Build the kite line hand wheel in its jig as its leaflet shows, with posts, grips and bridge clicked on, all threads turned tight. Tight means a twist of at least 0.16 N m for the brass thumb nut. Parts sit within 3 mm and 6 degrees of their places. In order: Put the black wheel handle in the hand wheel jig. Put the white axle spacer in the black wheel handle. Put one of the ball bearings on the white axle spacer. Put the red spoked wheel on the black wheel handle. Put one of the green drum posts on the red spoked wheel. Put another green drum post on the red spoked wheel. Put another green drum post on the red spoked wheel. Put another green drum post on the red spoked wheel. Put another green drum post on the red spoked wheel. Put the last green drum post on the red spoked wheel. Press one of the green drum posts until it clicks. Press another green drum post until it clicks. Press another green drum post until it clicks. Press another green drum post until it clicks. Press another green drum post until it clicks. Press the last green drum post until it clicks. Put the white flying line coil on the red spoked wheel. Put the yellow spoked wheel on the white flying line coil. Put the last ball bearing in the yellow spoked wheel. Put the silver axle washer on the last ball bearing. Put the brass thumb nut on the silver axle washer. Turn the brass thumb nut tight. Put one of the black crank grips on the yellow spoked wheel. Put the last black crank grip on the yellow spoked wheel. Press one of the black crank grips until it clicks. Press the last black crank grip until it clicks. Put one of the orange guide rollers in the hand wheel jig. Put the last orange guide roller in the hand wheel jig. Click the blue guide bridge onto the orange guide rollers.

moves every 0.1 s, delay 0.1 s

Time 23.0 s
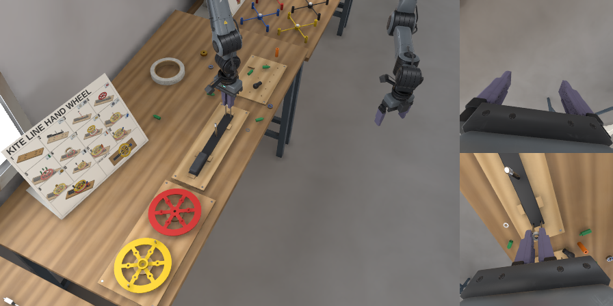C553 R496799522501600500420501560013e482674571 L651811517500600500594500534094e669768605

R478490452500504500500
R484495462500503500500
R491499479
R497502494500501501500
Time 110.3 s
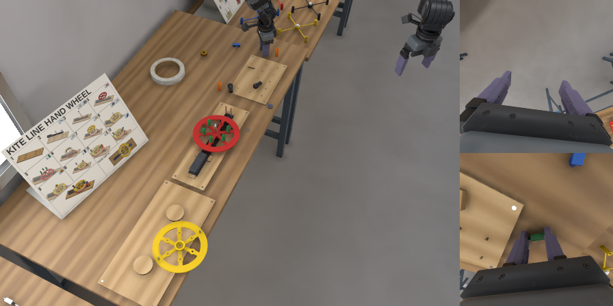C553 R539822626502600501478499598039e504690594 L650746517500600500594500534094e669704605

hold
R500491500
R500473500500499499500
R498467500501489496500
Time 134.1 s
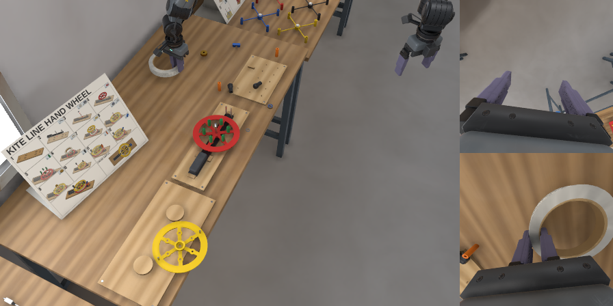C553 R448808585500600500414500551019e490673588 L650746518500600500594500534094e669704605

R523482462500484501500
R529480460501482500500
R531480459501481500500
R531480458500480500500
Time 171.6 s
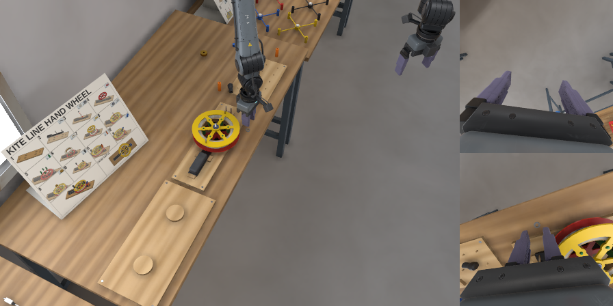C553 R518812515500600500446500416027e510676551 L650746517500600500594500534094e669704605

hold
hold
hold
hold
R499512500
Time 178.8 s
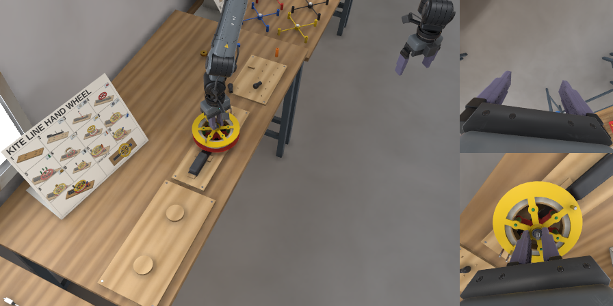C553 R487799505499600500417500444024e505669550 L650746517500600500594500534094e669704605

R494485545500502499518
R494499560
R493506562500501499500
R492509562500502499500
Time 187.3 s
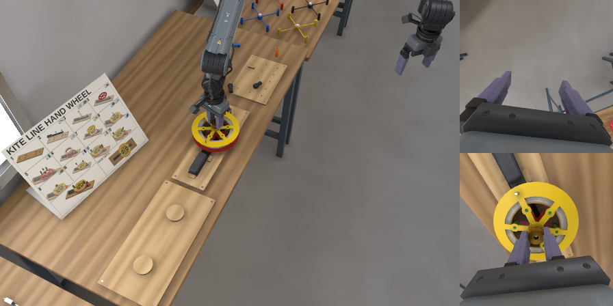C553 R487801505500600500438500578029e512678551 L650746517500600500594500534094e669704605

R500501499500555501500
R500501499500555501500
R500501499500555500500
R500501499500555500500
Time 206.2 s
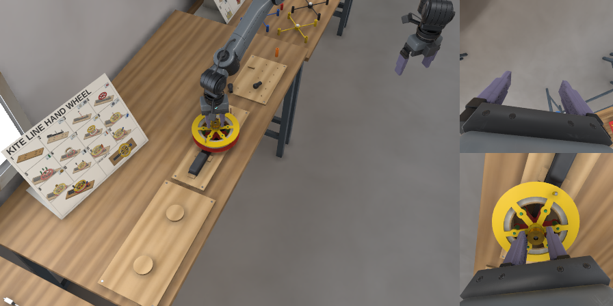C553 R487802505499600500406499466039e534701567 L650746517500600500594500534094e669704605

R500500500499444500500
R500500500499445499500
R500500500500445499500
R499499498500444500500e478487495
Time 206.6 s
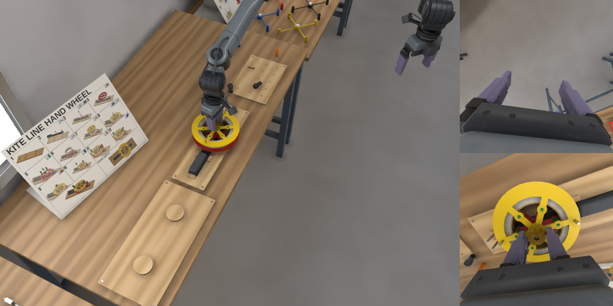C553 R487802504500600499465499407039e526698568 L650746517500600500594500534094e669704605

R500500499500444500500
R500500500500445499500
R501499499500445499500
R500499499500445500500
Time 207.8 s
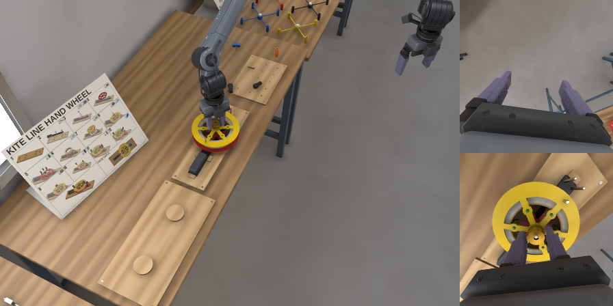C553 R487802504501600500580499559039e515685555 L650746517500600500594500534094e669704605

R500500500500448500500
R500500499500468500500
hold
R501500500500499500500
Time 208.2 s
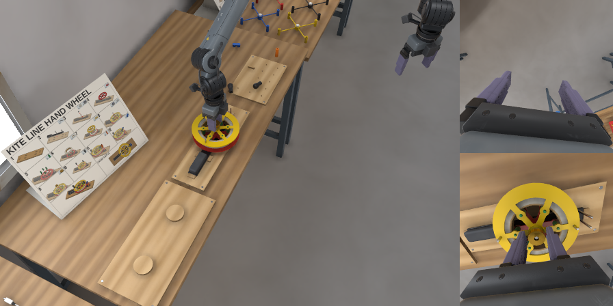C553 R487802504500600501542499591039e517683552 L650746517500600500594500534094e669704605

hold
hold
R500500499500500500461
hold
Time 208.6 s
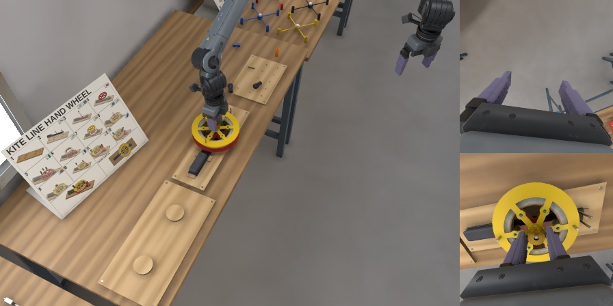C553 R487802504500600501542499591039e516683552 L650746517500600500594500534094e669704605

R501500500
hold
hold
hold
R500500500500504500500
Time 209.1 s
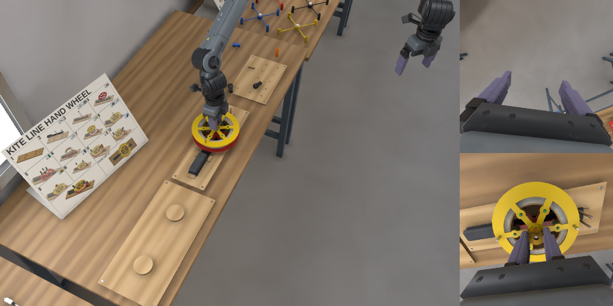C553 R487802504500600501542499591028e516683553 L650746517500600500594500534094e669704605

R500500500500524500500
R500500500500545500500
R499500500500554500500
R499500499500556500500
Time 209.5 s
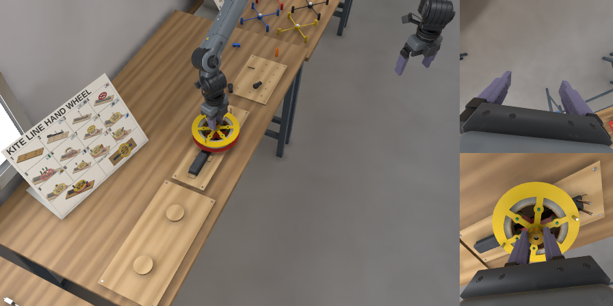C553 R487802504500600501578499563028e516684555 L650746517500600500594500534094e669704605

R499500499500556500500
R499500500500556500500
R499500500500556500500e501510514
R499500500500556500500
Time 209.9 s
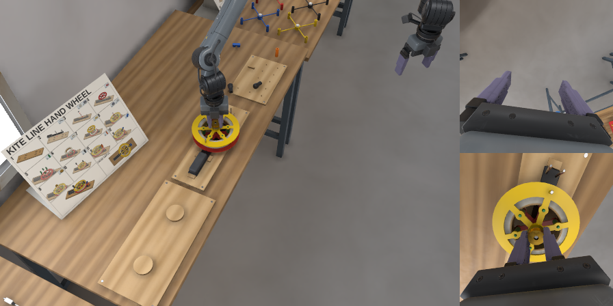C553 R487802504501600500598499482028e516687559 L650746517500600500594500534094e669704605

R499500500500556500500
R499500500500556500500
R500500500500556500500
R500500500500556500500
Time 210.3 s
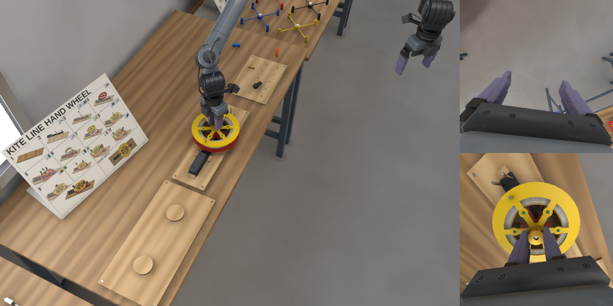C553 R487802504501600500550499414028e519692564 L650746517500600500594500534094e669704605

R500500500500556500500
R500500500500556500500
R500500500500556500500
R500500500500555501500
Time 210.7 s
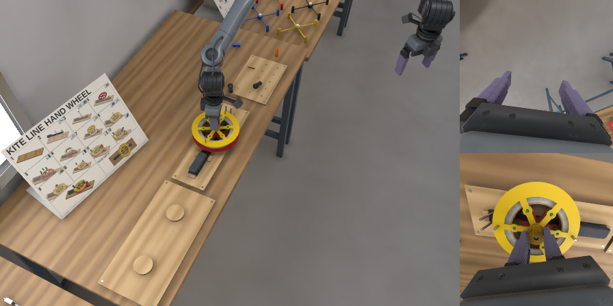C553 R487802504501600499467500406028e526698568 L650746517500600500594500534094e669704605

R500500500500555501500
R500500500500552500500
R500500500500532500500
R500500500500511500500
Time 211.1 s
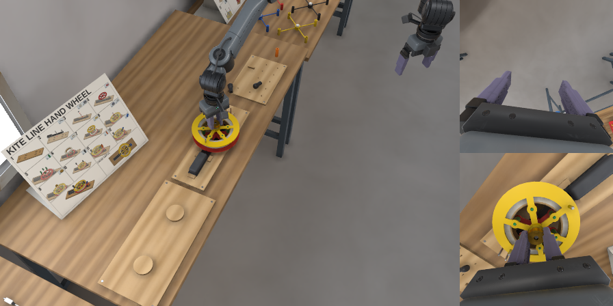C553 R487802505500600500410500457028e533701568 L650746517500600500594500534094e669704605

hold
hold
R500500500500499500510
hold
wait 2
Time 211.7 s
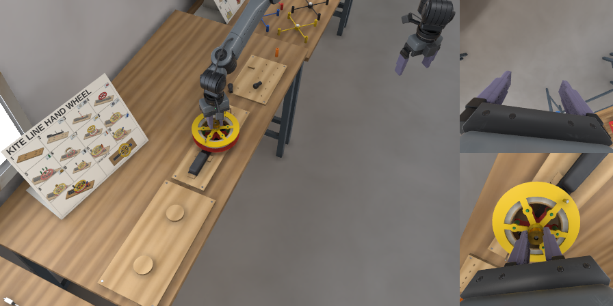C553 R487802505500600500408500460028e534701568 L650746517500600500594500534094e669704605

hold
hold
R499500499500487500500
R499500499500465501500
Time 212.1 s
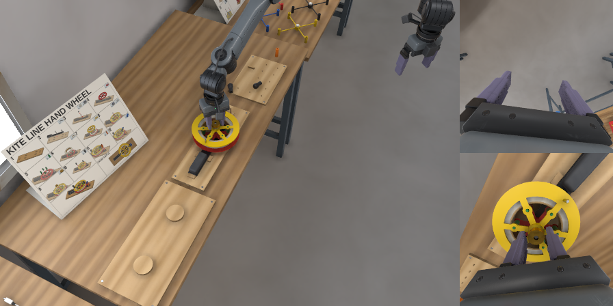C553 R487802505500600500410500457038e533701567 L650746517500600500594500534094e669704605

R499500499500449500500e482492504
R501500500500444500500
R500499500500444500500
R501500500500444499500
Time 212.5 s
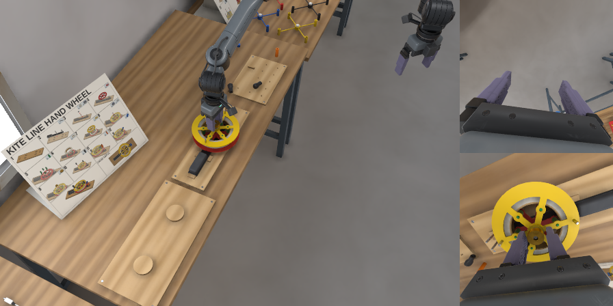C553 R487802504499600500464499407038e525698568 L650746517500600500594500534094e669704605

R500500499500445499500
R500500499500445499500
R501500500500445500500
R500499500500445500500
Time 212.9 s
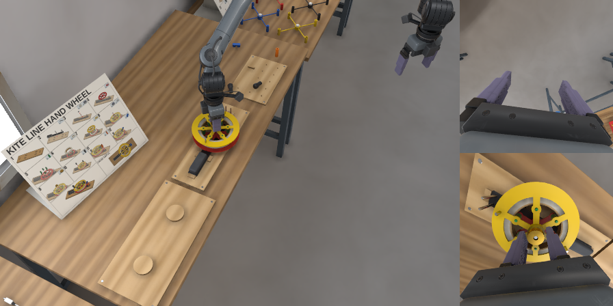C553 R487802504500600500547499412038e518692564 L650746517500600500594500534094e669704605

R500500500500444500500
R500499499500444500500
R501500500501444500500
R501500500501445500500
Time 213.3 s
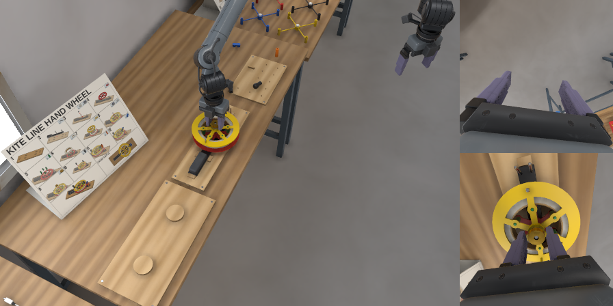C553 R487802504500600500597500478038e516687559 L650746517500600500594500534094e669704605

R501499499500445500500
R500500500500444500500
R500500501500444500500
R501500500500444500500
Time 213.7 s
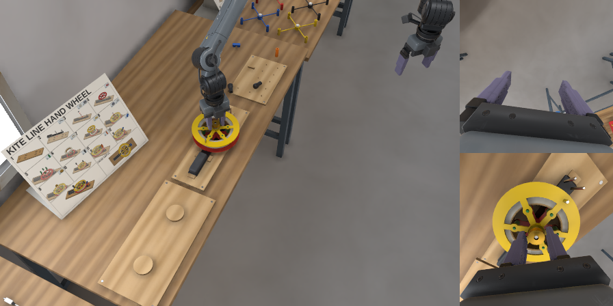C553 R487802504500600500581500559038e516684555 L650746517500600500594500534094e669704605

R500500501500444500500
R500500500500444500500
R500500500500445500500
R500500501500445500500
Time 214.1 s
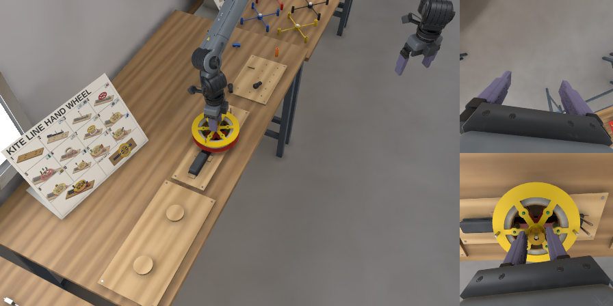C553 R487802504500600500508500600038e517683551 L650746517500600500594500534094e669704605

R500500501500457500500
R500500500500479500500
hold
hold
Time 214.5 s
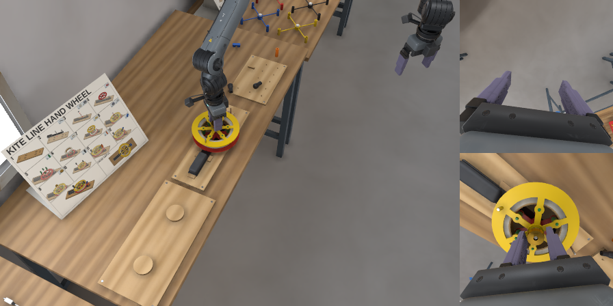C553 R487802505500600500459500591038e517682551 L650746517500600500594500534094e669704605

hold
R500500500500501501462
hold
R499500501500500500500
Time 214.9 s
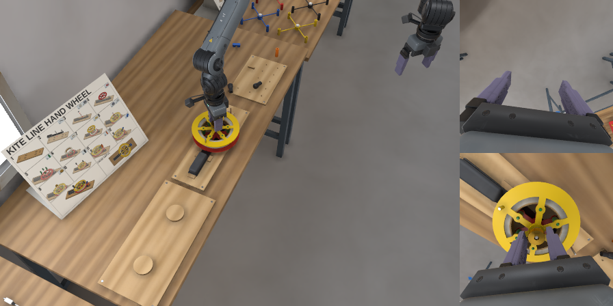C553 R487802504499600500460500592038e516682552 L650746517500600500594500534094e669704605

R500500500
hold
hold
R500500500500512500500
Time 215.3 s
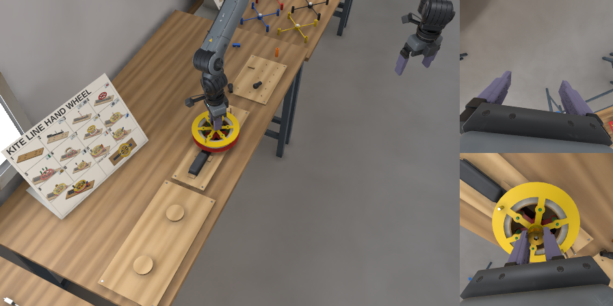C553 R487802505499600500460500592028e516682552 L650746517500600500594500534094e669704605

R500500500500534500500
R500500499500549500500
R500500499500553500500
R500500499500554500500
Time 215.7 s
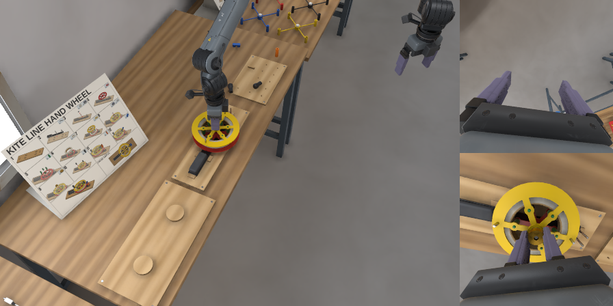C553 R487802504499600501523499597028e517683552 L650746517500600500594500534094e669704605

R500500500500554499500
R500500500500554500500
R500500500500554500500
R500500500499553500500
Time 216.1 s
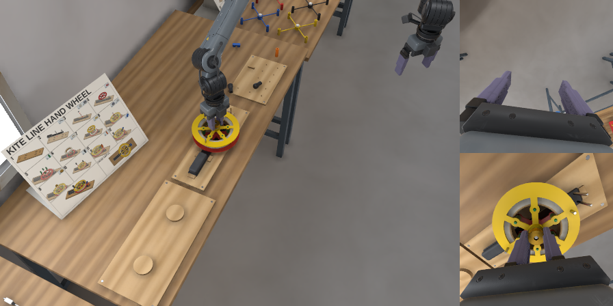C553 R487802504500600501587500549028e516684554 L650746517500600500594500534094e669704605

R500500499500553500500
R499500499500554499500e502507509
R499500499499554500500
R499500500499554500500
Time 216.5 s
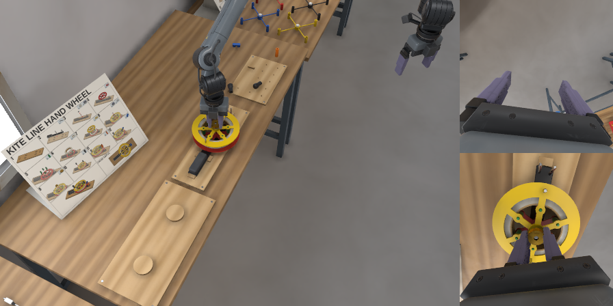C553 R487802504501600500595500469028e516688559 L650746517500600500594500534094e669704605

R499500500500553500500
R499500500500553500500
R499500500500554500500
R499500500500554500500
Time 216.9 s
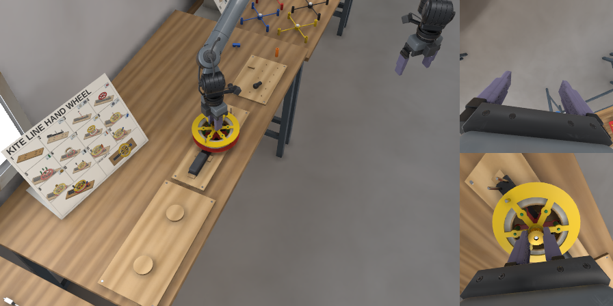C553 R487802504501600500542500409028e519692564 L650746517500600500594500534094e669704605

R499500500500554500500e511510510
R499500500500554500500
R499500500500555500500
R501500500500555500500
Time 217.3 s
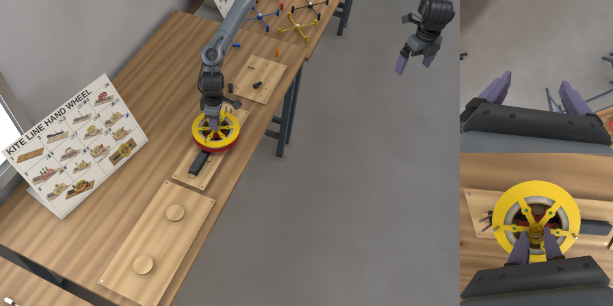C553 R486802505501600500462500407028e525697567 L650746517500600500594500534094e669704605

R501500499500554501500
R500500499500554501500
R500500499500555501500e517506497
R500500499500542501500
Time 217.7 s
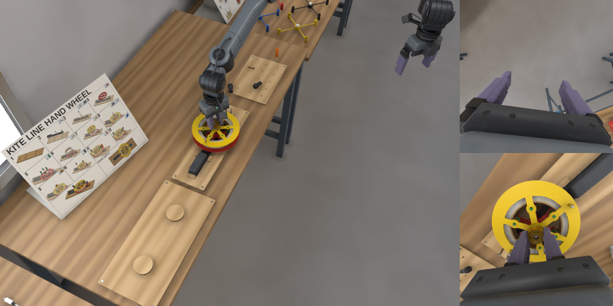C553 R487802505500600500406500465028e533701567 L650746517500600500594500534094e669704605

R500500499500519501500
hold
R499500499500502500500
hold
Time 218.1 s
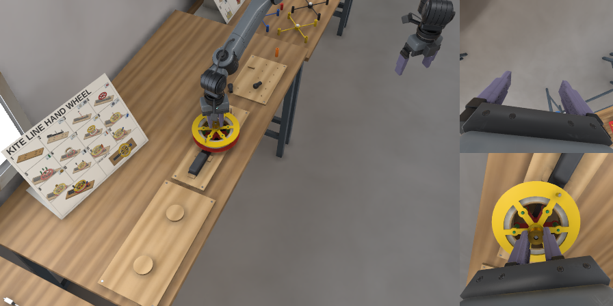C553 R487802505500600500402500481028e535701567 L650746517500600500594500534094e669704605

hold
R499500499499501500510
hold
R499500499500501501500
hold
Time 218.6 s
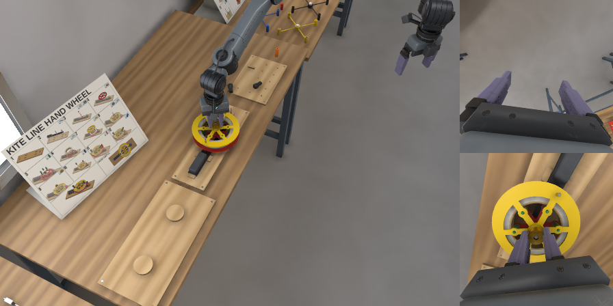C553 R487802505500600500402500481028e535701567 L650746517500600500594500534094e669704605

hold
hold
R501500500500488500500
R500500500500467500500
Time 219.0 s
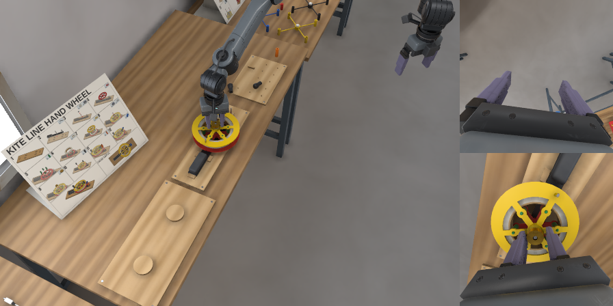C553 R487802505499600500402499479038e534701567 L650746517500600500594500534094e669704605

R499500500500453500500
R499500500500449500500e480492502
R500500500500461499500
R500500500500482499500
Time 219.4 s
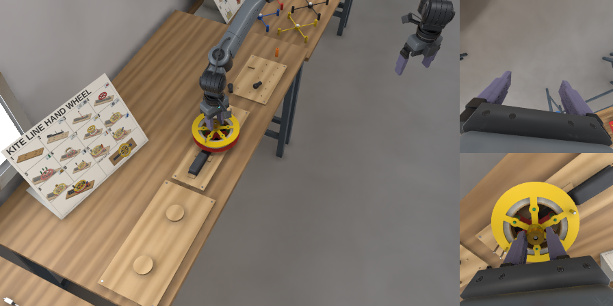C553 R487802505499600500437499423038e527698568 L650746517500600500594500534094e669704605

R501500500
hold
hold
R500500500500500500462
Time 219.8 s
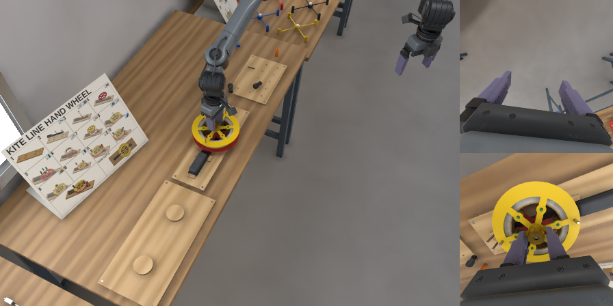C553 R487802505500600500443500418038e527698568 L650746517500600500594500534094e669704605

hold
hold
hold
hold
hold
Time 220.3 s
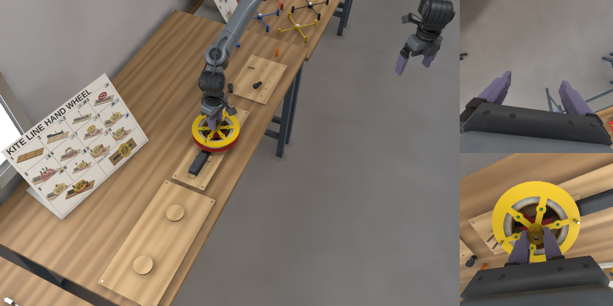C553 R487802505500600500444500417028e527698568 L650746517500600500594500534094e669704605

R500500499500511500500
R500500500500531500500
R500500499500544500500
R500500499500549500500
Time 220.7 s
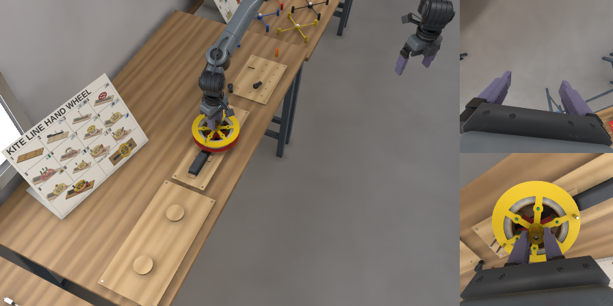C553 R487802505500600500422500437030e531700568 L650746517500600500594500534094e669704605

R500500500500549501500
R499500500500548501500
R499500500500538501500e508501494
R499500500500519501500
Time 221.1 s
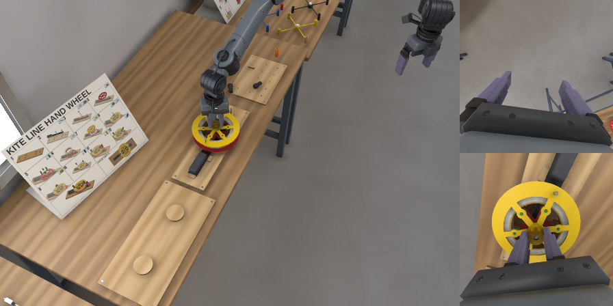C553 R487802505500600499400500503030e537701565 L650746517500600500594500534094e669704605

hold
hold
R499500500501501500510
R499500500500501500509
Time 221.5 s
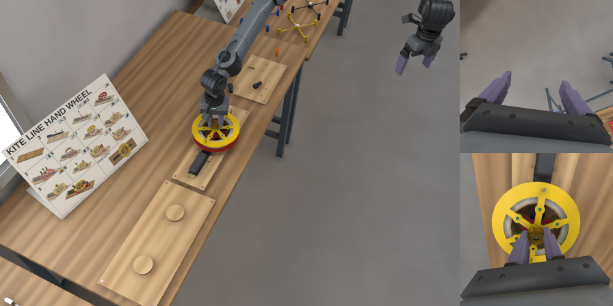C553 R487802505500600500401500513029e537701565 L650746517500600500594500534094e669704605

R499500500500500500500
hold
hold
hold
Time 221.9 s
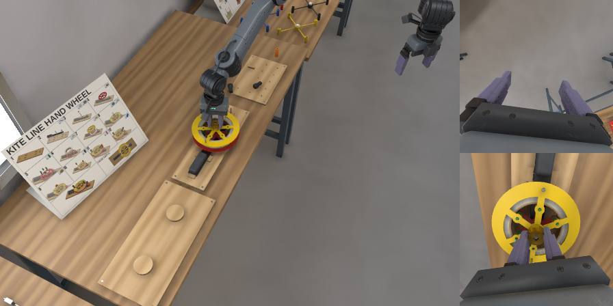C553 R487802505500600500401500513038e537701565 L650746517500600500594500534094e669704605

R501500500500496500500
R500500500500478500500
R500500500500459500500
R499500500500451500500
